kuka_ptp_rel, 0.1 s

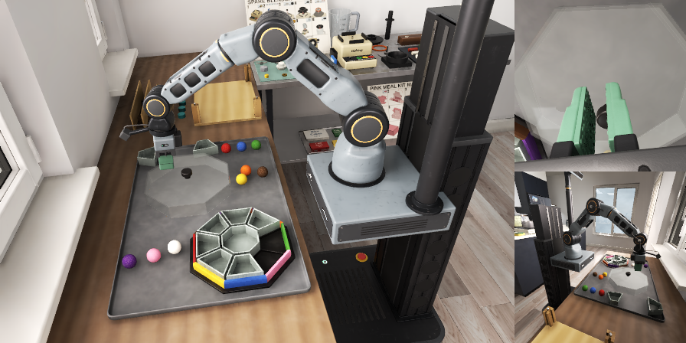R joints 9 39 85 2 51 -19, 593 -80 115, 9 2 -100, 14 -99 -1, 14. Torso joints 434. Base. Camera 419 869 753, -7 -80 -59, -99 12 -5

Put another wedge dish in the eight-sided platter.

PTP_REL {A1 1.85, A2 2.74, A3 -4.89, A4 -0.13, A5 1.34, A6 2.68}
